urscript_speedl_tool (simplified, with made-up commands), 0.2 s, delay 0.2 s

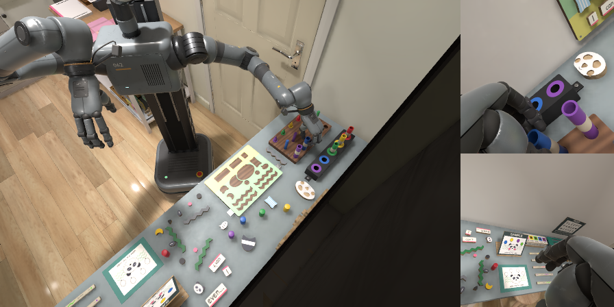R -344 506 409, 0 100 0, 8 0 -100, 96, tips 17 -13 122, 29 106 123, 6 107 125, -18 107 121. L 314 875 608, 1 100 0, -67 1 75, 22, tips 17 -28 123, 25 -66 124, 6 -66 124, -13 -40 66. Base. Camera 967, -2 85 53, 100 3 0

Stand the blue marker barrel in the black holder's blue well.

right: speedl(in_tool([0.000, 0.000, 0.000, 0.00, 0.00, 0.00]), a=5)
right: rq_move(0)
right: set_thumb([0.000, 0.000, 0.000])
right: set_index([0.000, 0.000, 0.000])
right: set_middle([0.000, 0.000, 0.000])
right: set_ring([0.000, 0.000, 0.000])
left: speedl(in_tool([0.000, 0.000, 0.000, 0.00, 0.00, 0.00]), a=5)
left: rq_move(199)
left: set_thumb([0.000, 0.016, 0.000])
left: set_index([-0.001, 0.005, 0.001])
left: set_middle([0.000, 0.005, 0.001])
left: set_ring([0.000, 0.000, 0.005])
set_base([0.000, 0.000, 0.00])
